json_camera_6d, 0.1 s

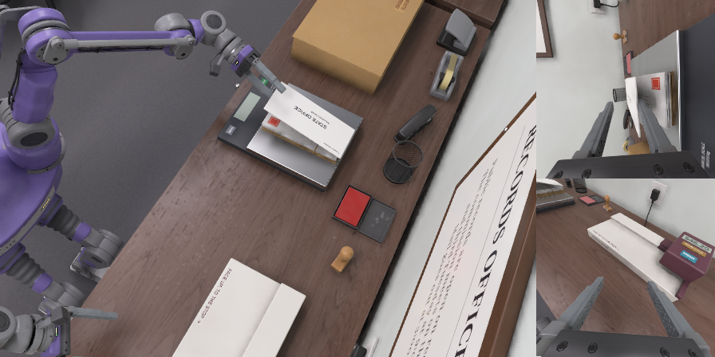R -316 323 1096, 69 25 68, 19 84 -50, 80. L 23 -224 1420, 72 69 6, -38 31 87, 44. Camera 1274, 10 -48 -87
{"right": {"position": [-0.316, 0.323, 1.096], "rotation": [0.696, -0.475, -0.538, 0.188, 0.844, -0.502], "gripper": 0.080}, "left": {"position": [0.023, -0.224, 1.420], "rotation": [-0.586, 0.649, -0.485, -0.376, 0.312, 0.872], "gripper": 0.044}}

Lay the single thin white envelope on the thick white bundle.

{"right": {"position": [-0.316, 0.323, 1.095], "rotation": [0.696, -0.475, -0.538, 0.188, 0.844, -0.502], "gripper": 0.080}, "left": {"position": [0.023, -0.224, 1.421], "rotation": [-0.585, 0.648, -0.487, -0.386, 0.305, 0.871], "gripper": 0.044}}
